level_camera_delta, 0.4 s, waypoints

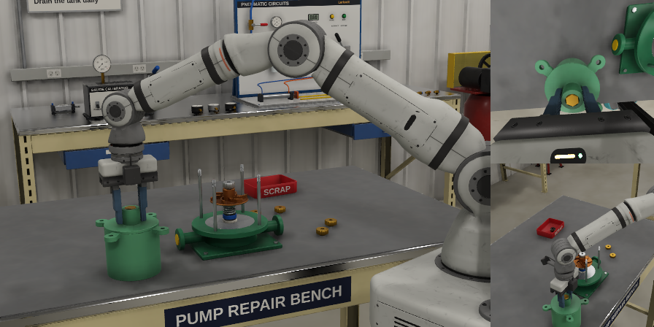R -244 424 1357, 0 100 0, 93 0 36, 38. Camera 544, -1 23 97, 100 2 0

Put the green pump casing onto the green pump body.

R551354542500500500488
